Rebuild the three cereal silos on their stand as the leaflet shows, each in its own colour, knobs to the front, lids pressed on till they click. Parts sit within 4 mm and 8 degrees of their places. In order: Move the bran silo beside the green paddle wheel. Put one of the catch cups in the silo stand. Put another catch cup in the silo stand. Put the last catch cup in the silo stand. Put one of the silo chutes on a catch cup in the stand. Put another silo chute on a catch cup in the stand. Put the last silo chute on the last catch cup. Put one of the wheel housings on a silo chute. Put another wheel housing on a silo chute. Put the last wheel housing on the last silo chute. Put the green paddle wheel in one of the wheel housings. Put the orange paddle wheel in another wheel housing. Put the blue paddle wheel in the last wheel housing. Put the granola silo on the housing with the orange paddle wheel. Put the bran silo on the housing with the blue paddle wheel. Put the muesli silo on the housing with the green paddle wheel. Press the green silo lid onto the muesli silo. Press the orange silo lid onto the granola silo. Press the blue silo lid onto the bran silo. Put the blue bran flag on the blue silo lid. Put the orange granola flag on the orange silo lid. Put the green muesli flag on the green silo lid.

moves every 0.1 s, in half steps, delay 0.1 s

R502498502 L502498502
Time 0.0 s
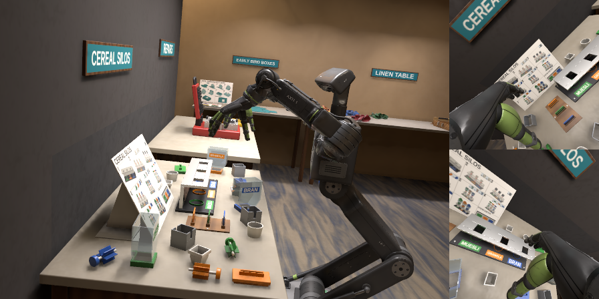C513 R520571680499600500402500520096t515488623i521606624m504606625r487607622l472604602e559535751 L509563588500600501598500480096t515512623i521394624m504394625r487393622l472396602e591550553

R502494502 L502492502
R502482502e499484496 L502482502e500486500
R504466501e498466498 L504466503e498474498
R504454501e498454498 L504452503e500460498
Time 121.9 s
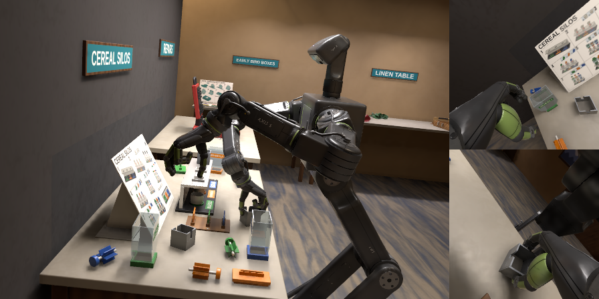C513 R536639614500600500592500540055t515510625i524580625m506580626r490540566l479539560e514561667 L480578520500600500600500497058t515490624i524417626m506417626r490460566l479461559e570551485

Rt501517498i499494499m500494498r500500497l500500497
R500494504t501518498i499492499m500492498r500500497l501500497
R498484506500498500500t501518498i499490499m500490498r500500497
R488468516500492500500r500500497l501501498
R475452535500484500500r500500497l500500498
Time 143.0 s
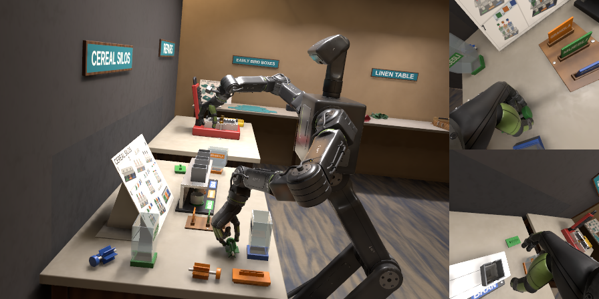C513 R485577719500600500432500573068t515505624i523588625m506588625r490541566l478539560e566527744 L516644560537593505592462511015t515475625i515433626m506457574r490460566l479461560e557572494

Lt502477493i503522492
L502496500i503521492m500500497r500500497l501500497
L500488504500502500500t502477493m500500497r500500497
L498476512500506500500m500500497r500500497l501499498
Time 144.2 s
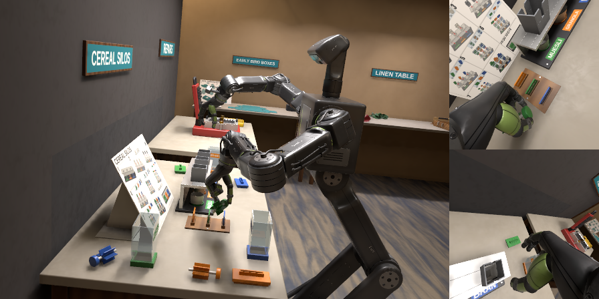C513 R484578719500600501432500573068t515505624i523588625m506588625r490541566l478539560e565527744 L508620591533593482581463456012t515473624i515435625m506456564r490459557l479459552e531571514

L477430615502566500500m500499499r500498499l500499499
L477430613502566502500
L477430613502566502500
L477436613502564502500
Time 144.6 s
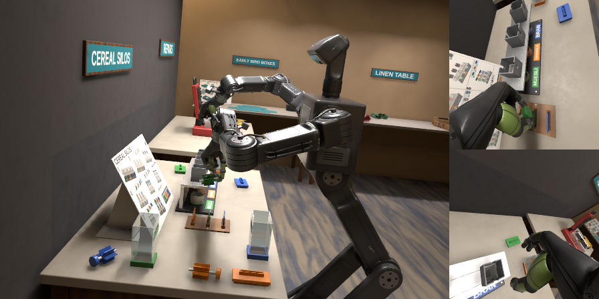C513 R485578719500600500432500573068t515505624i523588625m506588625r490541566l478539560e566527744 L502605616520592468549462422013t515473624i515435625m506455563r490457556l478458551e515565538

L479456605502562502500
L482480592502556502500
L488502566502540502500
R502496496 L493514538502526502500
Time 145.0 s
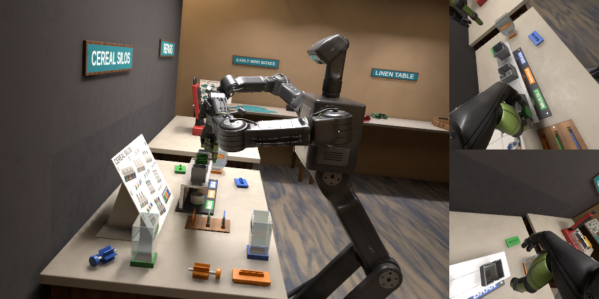C513 R485578719500600500432500573068t515505624i523588625m506588625r490541566l478539560e566527744 L497595637505592462513462409013t515473624i515435625m506455563r490457556l478458551e510558563

L496512514
hold
hold
hold
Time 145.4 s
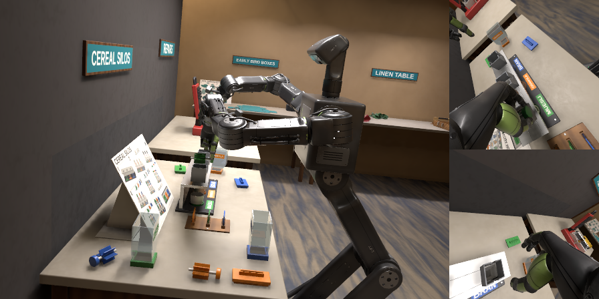C513 R485577719500600500432500573068t515505624i523588625m506588625r490541566l478539560e565527744 L495597645499593463498463407013t515473624i515435625m506455563r490457556l478458551e511558568

hold
hold
hold
hold
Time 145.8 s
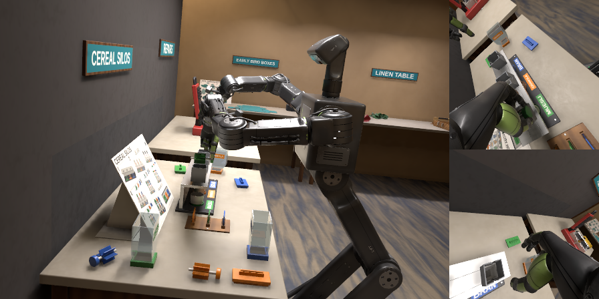C513 R485577719500600500432500573068t515505624i523588625m506588625r490541566l478539560e566527744 L495598645499593463499463407013t515473624i515435625m506455563r490457556l478458551e511558568

hold
L506506498498502504500
L508514498496504508500
L508520498
L504522498
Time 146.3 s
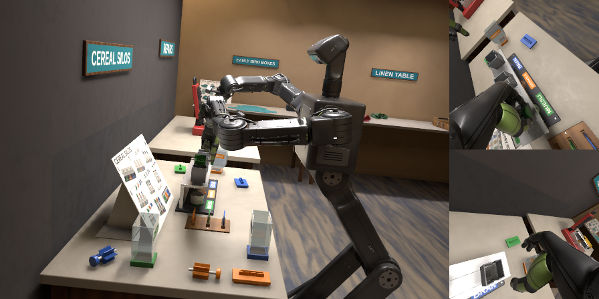C513 R485577719500600500432500573068t515505624i523588625m506588625r490541566l478539560e566527744 L495600645495592461498461408013t515473624i515435625m506455563r490457556l478458551e511559568

L502526498500500502500
L502530496
L502534496
L502532498
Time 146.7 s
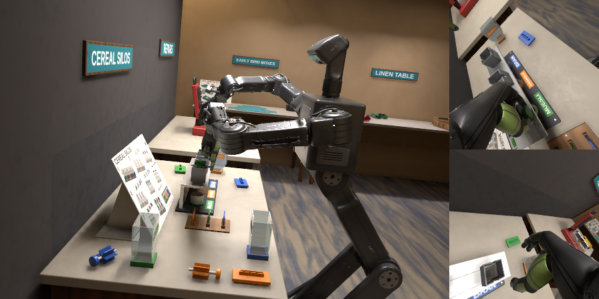C513 R485577719500600500432500573068t515505624i523588625m506588625r490541566l478539560e565527744 L495607644494592461499461408013t515473624i515435625m506455563r490457556l478458551e511562568

L502522498
L502512498
L502504498
hold
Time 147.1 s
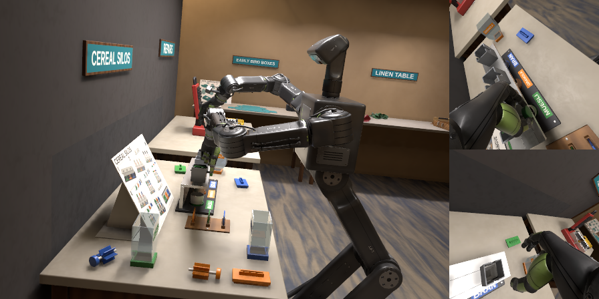C513 R485577719500600500432500573068t515505624i523588625m506588625r490541566l478539560e565527744 L495611645494592461499461408013t515473624i515435625m506455563r490457556l478458551e512565568

hold
Lt502483495i503516495
Lt501494499i501505499
Lt500501500i500499500
Lt500503500i500497500
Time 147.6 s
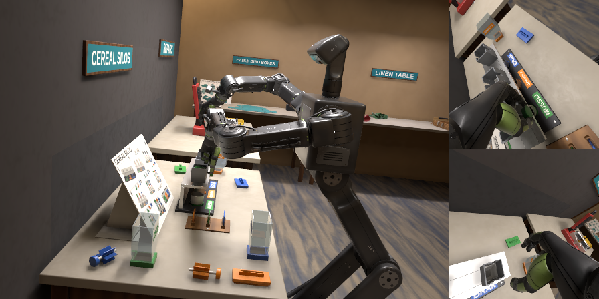C513 R485577719500600500432500573068t515505624i523588625m506588625r490541566l478539560e565527744 L495611645494592461499461408014t515473624i515434625m506455563r490457556l478458551e512565568

Lt500505500i500496500
Lt500507500i500493500m500501505r500502504l500501504
Lt500505500m500502507r500501504l500501503
Lm500502508r500502507l501502506
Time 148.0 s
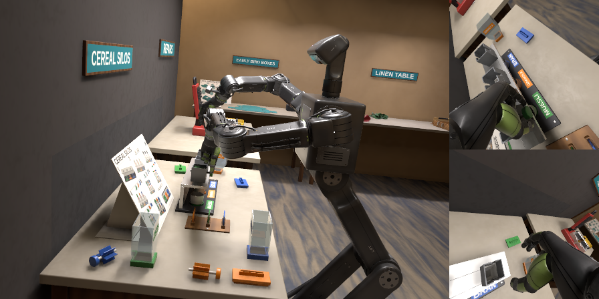C513 R485577719500600500432500573068t515505624i523588625m506588625r490541566l478539560e565527744 L495611644494592461499461408023t515480624i515428625m506456566r490458558l478459553e512565568

Lm500500506r500501504l501501503
Lr500500503l500500503
L502496498m500499502r500500502l500500502
L502488498r500500502l501501502e498490502
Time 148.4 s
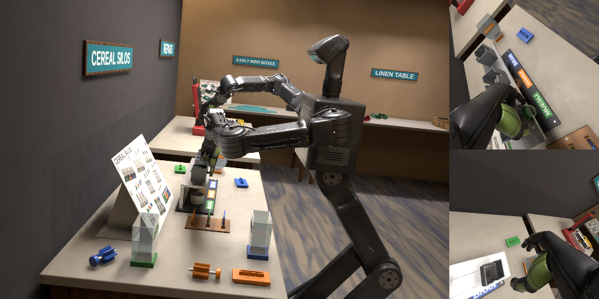C513 R485577719500600500432500573068t515505624i523588625m506588625r490541566l478539560e565527744 L495611644494592461499461408025t515481624i515425625m506456573r490459563l478460557e512565568

L502472496m500500501r500500502l501500501e496482500
L500446492r500500502l500500501e494472498
L502422486500500498500l500500501e492460494
L501414462502502494500
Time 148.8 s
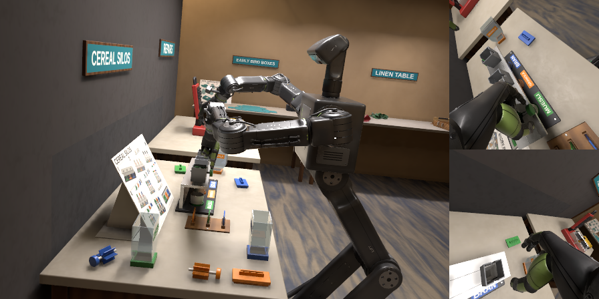C513 R485578719500600500432500573068t515505624i523588625m506588625r490541566l478539560e565527744 L495603644494592461498461408025t515481624i515425625m506456574r490459566l479461559e511561567

L500424436502504490500
L500458406504504486500
L503496384506506482500
L503522370507506480500
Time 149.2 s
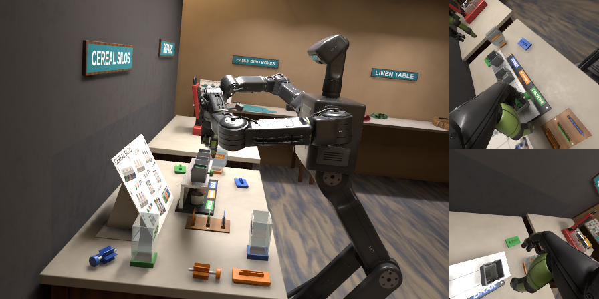C513 R485577719500600500432500573068t515505624i523588625m506588625r490541566l478539560e565527744 L496591628501593464493464407025t515481624i515425625m506456574r490459566l479461560e510556556

L503532368508504482500
L505538368510504486500e547530385
L505540368512504488500
L505538366514502490500
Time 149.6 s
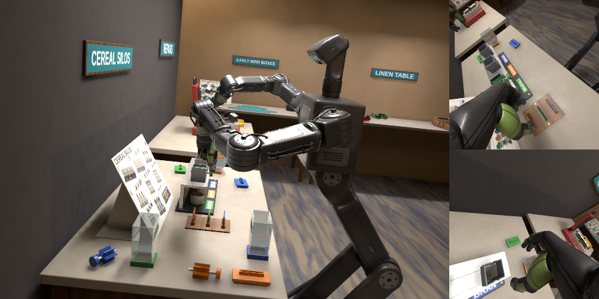C513 R485577719500600500432500573068t515505624i523588625m506588625r490541566l478539560e566527744 L496598600511595471485472405025t515481624i515425625m506456574r490459566l479461560e518564531

L505538366514502492500
L505538366514500494500
L505538366514500498500
L505538366514498502500
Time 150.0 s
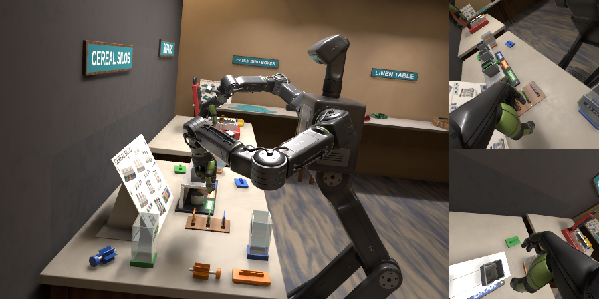C513 R485577719500600500432500573068t515505624i523588625m506588625r490541566l478539560e566527744 L497607571517597482483485403025t515481624i515425625m506456574r490459566l479461560e534568509

L507538366512498504500e575488440
L507538366512498506500e567482450
L507538368510498508500
L509538368508498512500
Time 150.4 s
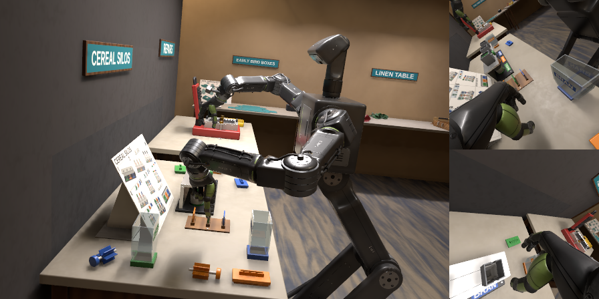C513 R485577719500600500432500573068t515505624i523588625m506588625r490541566l478539560e566527744 L498616543514599493485495401025t515481624i515425625m506456574r490459566l479461560e551566495

L509538372508496514500
L507540382506496514500
L507540396502498514500
L506536430500500510500
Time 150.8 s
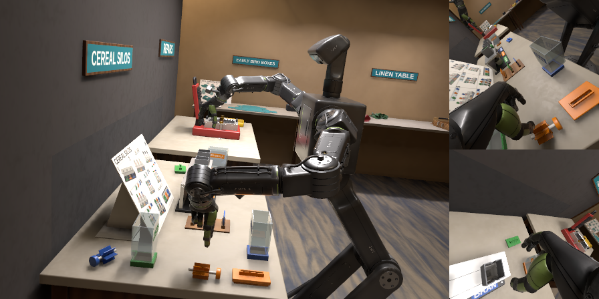C513 R485577719500600501432500573068t515505624i523588625m506588625r490541566l478539560e566527744 L499625516504600500489500401025t515481624i515425625m506456574r490459566l479461560e562564489

L503528464500500506500
L502514486
hold
hold
